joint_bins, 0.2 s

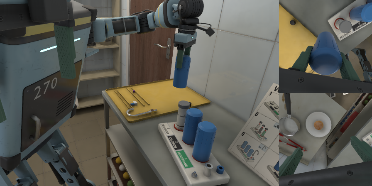R joints 15 134 31 119 140 -87 41, 320 -290 431, 0 0 -100, 0 100 0, 110. L joints 109 61 -74 107 -84 107 31, 445 336 290, 0 0 -100, -28 -96 0, 57. Torso joints 473. Base. Camera 500 -466 536, -25 86 -44, 95 30 4

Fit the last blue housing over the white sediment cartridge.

127 128 128 128 128 129 128 255 130 105 119 121 125 122 156 111 129 128 128 128
